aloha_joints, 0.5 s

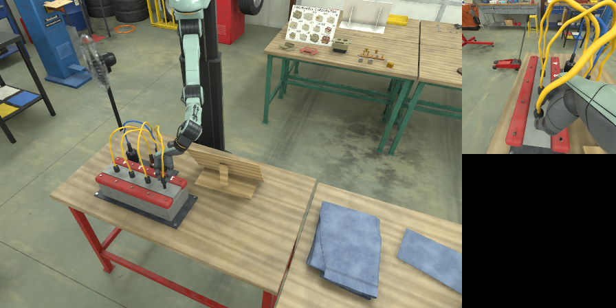R joints -10 54 50 -37 -99 136, 840 -20 190, 54 -10 -83, -50 -84 -22, 8, tips 8 36 147, 23 71 149, 8 55 76, -14 52 67. Torso joints 669. Base. Camera 1749 381 1186, -73 -8 -67, -9 100 -2
[-0.168, 0.950, 0.872, -0.653, -1.736, 2.373, 0.07, 0.008, 0.036, 0.147, 0.023, 0.071, 0.149, 0.008, 0.055, 0.076, -0.014, 0.052, 0.067, 0.669, 0.000, 0.000, 0.000]

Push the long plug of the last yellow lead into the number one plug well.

[-0.169, 0.955, 0.849, -0.651, -1.721, 2.384, 0.00, 0.015, 0.052, 0.144, 0.024, 0.057, 0.144, 0.008, 0.055, 0.076, -0.014, 0.052, 0.067, 0.669, 0.000, 0.000, 0.000]
